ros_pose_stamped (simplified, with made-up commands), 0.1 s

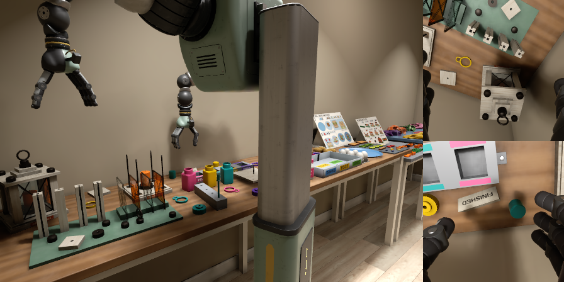R 499 -265 189, -1 3 -100, 39 92 3, 84, tips 0 -51 145, 23 50 146, 0 50 147, -23 50 146. L 452 303 420, -1 0 -100, 0 100 0, 126, tips 0 76 145, 23 -74 147, 0 -74 147, -23 -74 147. Base. Camera -316 624 426, 58 -79 -18, -81 -59 -2
right_pose: {position: {x: 0.4994, y: -0.2649, z: 0.1894}, orientation: {x: -0.197, y: -0.980, z: -0.015, w: 0.007}}
right_gripper: {position: 0.0842}
right_thumb: {thumb_x: 0.0000, thumb_y: -0.0514, thumb_z: 0.1451}
right_index: {index_x: 0.0230, index_y: 0.0499, index_z: 0.1464}
right_middle: {middle_x: 0.0000, middle_y: 0.0504, middle_z: 0.1468}
right_ring: {ring_x: -0.0230, ring_y: 0.0496, ring_z: 0.1465}
left_pose: {position: {x: 0.4524, y: 0.3027, z: 0.4199}, orientation: {x: 0.002, y: -1.000, z: 0.000, w: 0.004}}
left_gripper: {position: 0.1261}
left_thumb: {thumb_x: 0.0000, thumb_y: 0.0757, thumb_z: 0.1449}
left_index: {index_x: 0.0230, index_y: -0.0741, index_z: 0.1465}
left_middle: {middle_x: 0.0000, middle_y: -0.0741, middle_z: 0.1465}
left_ring: {ring_x: -0.0230, ring_y: -0.0741, ring_z: 0.1465}
base: {forward: 0.0000, left: 0.0000, turn_left: 0.000}

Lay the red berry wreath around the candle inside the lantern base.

right_pose: {position: {x: 0.4880, y: -0.3246, z: 0.1792}, orientation: {x: -0.214, y: -0.977, z: -0.015, w: 0.008}}
right_gripper: {position: 0.0843}
right_thumb: {thumb_x: 0.0000, thumb_y: -0.0515, thumb_z: 0.1450}
right_index: {index_x: 0.0230, index_y: 0.0502, index_z: 0.1464}
right_middle: {middle_x: 0.0000, middle_y: 0.0501, middle_z: 0.1468}
right_ring: {ring_x: -0.0230, ring_y: 0.0495, ring_z: 0.1464}
left_pose: {position: {x: 0.4521, y: 0.3018, z: 0.4204}, orientation: {x: 0.002, y: -1.000, z: -0.001, w: 0.004}}
